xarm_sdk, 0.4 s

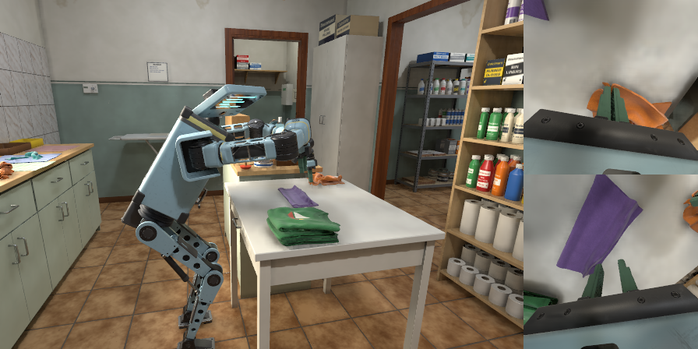R 556 -134 962, 14 -2 -99, 70 71 8, 27. L 687 73 848, 16 -2 -99, 16 99 0, 3. Base. Camera 28 -1446 1291, 23 94 -25, 97 -23 1
right.set_servo_cartesian([555.7, -134.1, 962.0, 175.3, 6.3, 134.8])
right.set_gripper_position(208)
left.set_servo_cartesian([686.9, 73.4, 847.8, 179.9, 9.3, 171.0])
left.set_gripper_position(24)
base.move(0.0, 0.0, 0.0)

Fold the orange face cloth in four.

right.set_servo_cartesian([555.7, -134.0, 961.9, 175.3, 6.3, 134.8])
left.set_servo_cartesian([639.2, 84.3, 848.5, 180.2, 7.2, 170.6])
left.set_gripper_position(0)
base.move(0.0, -0.1, 0.0)
